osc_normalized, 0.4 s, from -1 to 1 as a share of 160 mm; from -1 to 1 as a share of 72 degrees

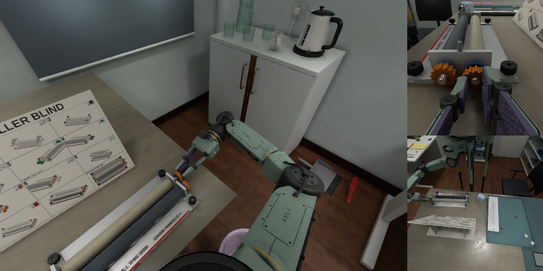R 633 84 780, -73 62 -28, 65 76 -1, 18. Base. Head 2 45. Camera 238 3 1347, 71 2 -70, 3 -100 0

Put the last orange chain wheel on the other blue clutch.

[-0.042, 0.039, 0.001, 0.000, 0.000, 0.000, 0.71, 0.000, 0.000, 0.000, 0.000, 0.000]
